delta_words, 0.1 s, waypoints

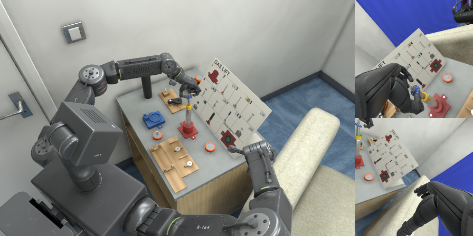R 260 819 494, 0 100 0, 56 0 83, 81, tips 13 -10 103, 18 89 104, 3 90 105, -11 90 102, -24 88 86. L 47 873 855, -1 99 -17, -97 -5 -23, 18, tips 14 -18 91, 14 -61 92, 5 -36 62, -8 -34 55, -18 -32 49. Base. Camera 1865, -1 77 64, 100 1 0

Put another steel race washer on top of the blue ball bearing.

R right 0 tipaway 0 L left 10 up 10 near 20 tipaway 0 open 1t500500500i500500500m500500500r500500500l500500499 B500500500
